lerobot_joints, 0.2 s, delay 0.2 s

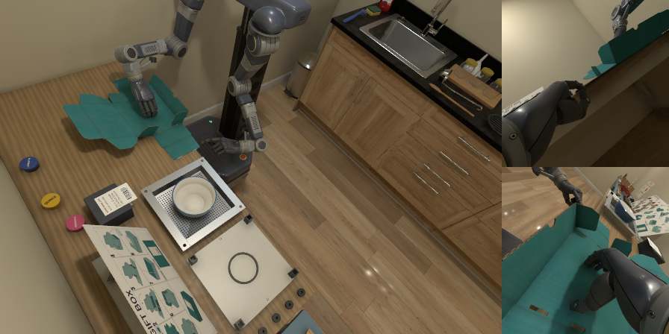R joints 3 24 -17 82 43 -93 -70, 446 -34 796, 1 1 -100, 1 100 1, 81, tips 15 -3 124, 21 94 125, 5 94 124, -12 95 122, -28 96 107. L joints 79 -12 0 69 83 -103 -124, 318 271 723, 73 -36 -58, -53 25 -81, 0, tips 33 -78 94, 28 -110 121, 6 -40 64, -10 -38 59, -22 -38 54. Torso joints 569. Base. Camera 866 848 1814, -49 -30 -82, -74 64 21
{"right_j1.pos": 3.3, "right_j2.pos": 23.8, "right_j3.pos": -17.1, "right_j4.pos": 81.7, "right_j5.pos": 43.1, "right_j6.pos": -92.6, "right_j7.pos": -70.1, "right_grip.pos": 85, "right_thumb_x.pos": 15.4, "right_thumb_y.pos": -2.6, "right_thumb_z.pos": 123.7, "right_index_x.pos": 20.7, "right_index_y.pos": 94.0, "right_index_z.pos": 125.1, "right_middle_x.pos": 4.8, "right_middle_y.pos": 93.5, "right_middle_z.pos": 124.1, "right_ring_x.pos": -12.4, "right_ring_y.pos": 94.8, "right_ring_z.pos": 121.6, "right_little_x.pos": -27.9, "right_little_y.pos": 95.7, "right_little_z.pos": 106.7, "left_j1.pos": 78.7, "left_j2.pos": -12.0, "left_j3.pos": 0.1, "left_j4.pos": 68.8, "left_j5.pos": 82.8, "left_j6.pos": -102.9, "left_j7.pos": -123.8, "left_grip.pos": 0, "left_thumb_x.pos": 33.1, "left_thumb_y.pos": -78.3, "left_thumb_z.pos": 94.2, "left_index_x.pos": 28.5, "left_index_y.pos": -109.5, "left_index_z.pos": 121.2, "left_middle_x.pos": 5.8, "left_middle_y.pos": -40.0, "left_middle_z.pos": 64.2, "left_ring_x.pos": -9.6, "left_ring_y.pos": -37.8, "left_ring_z.pos": 59.1, "left_little_x.pos": -22.0, "left_little_y.pos": -37.9, "left_little_z.pos": 54.3, "t1.pos": 569.0, "forward.pos": 0.0, "left.pos": 0.0, "turn_left.pos": 0.0}

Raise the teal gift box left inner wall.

{"right_j1.pos": 3.3, "right_j2.pos": 23.3, "right_j3.pos": -17.3, "right_j4.pos": 80.1, "right_j5.pos": 42.5, "right_j6.pos": -91.4, "right_j7.pos": -70.9, "right_grip.pos": 81, "right_thumb_x.pos": 15.1, "right_thumb_y.pos": 1.1, "right_thumb_z.pos": 124.4, "right_index_x.pos": 20.7, "right_index_y.pos": 93.1, "right_index_z.pos": 125.8, "right_middle_x.pos": 3.8, "right_middle_y.pos": 92.8, "right_middle_z.pos": 125.3, "right_ring_x.pos": -12.4, "right_ring_y.pos": 94.6, "right_ring_z.pos": 121.7, "right_little_x.pos": -27.9, "right_little_y.pos": 95.6, "right_little_z.pos": 106.8, "left_j1.pos": 76.3, "left_j2.pos": -10.7, "left_j3.pos": -5.6, "left_j4.pos": 67.2, "left_j5.pos": 87.0, "left_j6.pos": -95.8, "left_j7.pos": -123.5, "left_grip.pos": 0, "left_thumb_x.pos": 32.6, "left_thumb_y.pos": -78.0, "left_thumb_z.pos": 94.9, "left_index_x.pos": 28.5, "left_index_y.pos": -109.6, "left_index_z.pos": 121.2, "left_middle_x.pos": 5.8, "left_middle_y.pos": -40.0, "left_middle_z.pos": 64.1, "left_ring_x.pos": -9.6, "left_ring_y.pos": -37.8, "left_ring_z.pos": 58.9, "left_little_x.pos": -21.8, "left_little_y.pos": -37.9, "left_little_z.pos": 54.3, "t1.pos": 568.2, "forward.pos": 0.0, "left.pos": 0.1, "turn_left.pos": 0.0}
